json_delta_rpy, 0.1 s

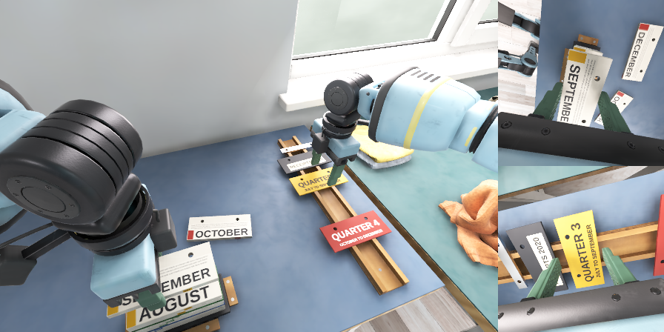R 648 -188 810, 0 2 -100, -94 -34 -1, 66. L 350 127 909, 0 0 -100, 95 33 0, 56. Base. Head 0 44. Camera 219 0 1240, 72 0 -69, 0 -100 0

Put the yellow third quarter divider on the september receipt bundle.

{"left": {"grip": 0.45}}
